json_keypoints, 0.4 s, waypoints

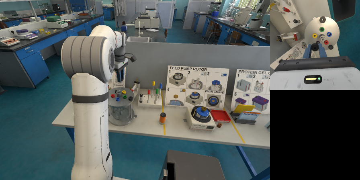R 130 -545 1061, 1 0 -100, 26 97 1, 25. Base. Head -80 37. Camera -61 64 1458, 14 -78 -60, -98 -17 0
{"arm": {"points": [129.0, -545.7, 1180.8, 124.7, -566.9, 1060.7, 136.2, -523.8, 1061.0]}, "base": [0.0, 0.0, 0.000], "head": [-1.397, 0.649]}

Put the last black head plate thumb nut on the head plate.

{"arm": {"points": [136.3, -580.6, 1135.2, 139.0, -597.5, 1015.2, 136.9, -563.4, 1015.3]}, "base": [-0.1, 0.0, 0.000]}
